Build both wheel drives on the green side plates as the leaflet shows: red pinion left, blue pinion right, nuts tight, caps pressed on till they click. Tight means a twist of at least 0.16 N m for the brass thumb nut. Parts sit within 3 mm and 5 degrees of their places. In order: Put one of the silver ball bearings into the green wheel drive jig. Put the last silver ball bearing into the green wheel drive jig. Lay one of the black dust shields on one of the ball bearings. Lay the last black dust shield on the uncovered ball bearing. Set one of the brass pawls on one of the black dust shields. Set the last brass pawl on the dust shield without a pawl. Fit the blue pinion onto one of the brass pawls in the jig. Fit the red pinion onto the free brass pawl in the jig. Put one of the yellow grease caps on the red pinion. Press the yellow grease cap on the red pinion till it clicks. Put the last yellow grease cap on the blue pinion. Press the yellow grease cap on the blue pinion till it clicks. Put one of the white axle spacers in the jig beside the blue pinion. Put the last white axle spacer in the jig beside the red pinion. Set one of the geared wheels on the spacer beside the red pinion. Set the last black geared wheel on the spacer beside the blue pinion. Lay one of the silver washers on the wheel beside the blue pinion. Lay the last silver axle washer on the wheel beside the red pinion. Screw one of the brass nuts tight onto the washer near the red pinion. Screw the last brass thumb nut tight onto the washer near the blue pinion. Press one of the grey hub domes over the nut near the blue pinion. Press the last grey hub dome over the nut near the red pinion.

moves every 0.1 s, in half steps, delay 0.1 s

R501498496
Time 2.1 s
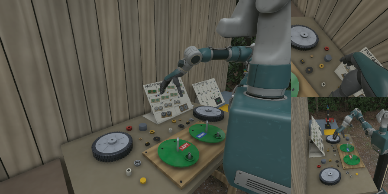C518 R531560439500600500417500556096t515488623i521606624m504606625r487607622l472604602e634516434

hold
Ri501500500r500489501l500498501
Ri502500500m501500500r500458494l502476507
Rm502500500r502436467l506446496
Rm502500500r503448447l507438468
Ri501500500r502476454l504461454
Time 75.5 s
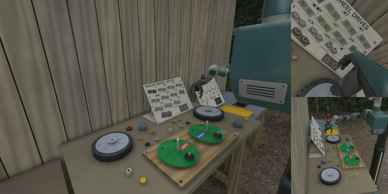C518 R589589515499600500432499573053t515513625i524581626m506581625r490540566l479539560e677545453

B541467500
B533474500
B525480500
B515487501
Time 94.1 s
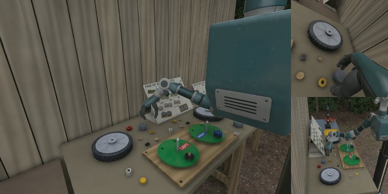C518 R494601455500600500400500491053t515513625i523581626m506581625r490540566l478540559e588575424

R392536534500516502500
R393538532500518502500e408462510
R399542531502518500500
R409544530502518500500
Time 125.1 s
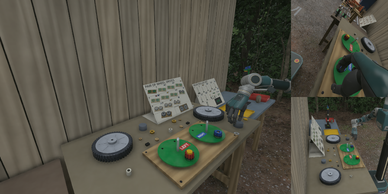C518 R616596425500600500410500457043t515518625i523576625m506576625r490541566l479540559e718555421

R562502565500540500500e566434475
R562504565500540500500e558438474
R562504565500540500500e550448471
R562506565502540498500e541464465
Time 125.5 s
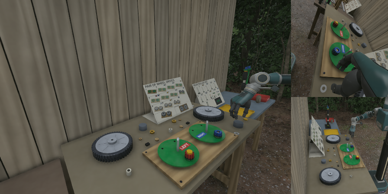C518 R629596439500600500401500484043t515518625i523576625m506576625r490541566l479540559e729543416

R562506565500540500500
R562510565502540500500
R562512563500540500500
R562514565500540498500
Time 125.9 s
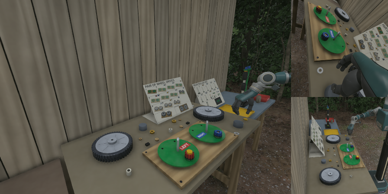C518 R639598451499600500400499508043t515518625i523576625m506576625r490541566l479540559e734541410

R562516565500540498500
R560518565502540498500
R560522563502540498500
R558528560500540500500
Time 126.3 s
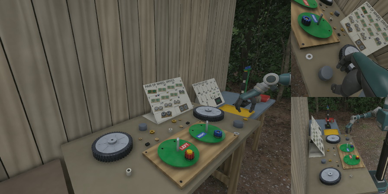C518 R652601464499600500406500535043t515518625i523576625m506576625r490541566l479540559e736544403

R556534560500540500500
R553540556500540500500
R544548546502540498500
R532552535502538498500
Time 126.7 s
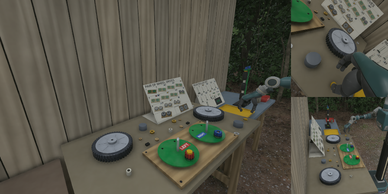C518 R665609478499600499422500562043t515518625i523576625m506576625r490541566l479540559e734550400

R518544519502534498500
R507532507500528500500
R500518500500516500500
hold
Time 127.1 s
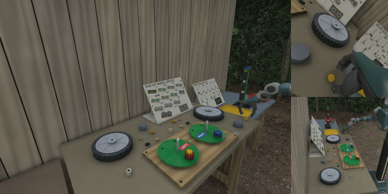C518 R668617482499600499436500577043t515518625i523576625m506576625r490541566l479540559e731555397

R498500498
hold
hold
R499514496t500505500i500496500m500495500
R499530496
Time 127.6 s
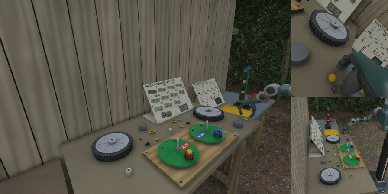C518 R668618482499600500438500579043t515518625i523576625m506576625r490541566l479540559e731557397

R499538496i500496500m500495500
R498532498t500505500i500496500m500495500
R498520498t500505500i500496500m500495500
R498510498t500505500i500496500m500495500
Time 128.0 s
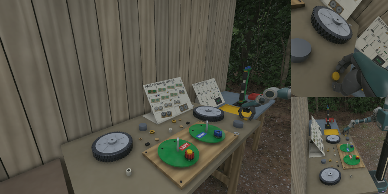C518 R668624482499600499438500578032t515523625i523571625m506570625r490541566l479540559e729559397

Rt500506500i500496500m500495500
Rt500507499i500496500m500495500
Rt500507499i500496500m500495500
Rt500507499i500496500m500495500
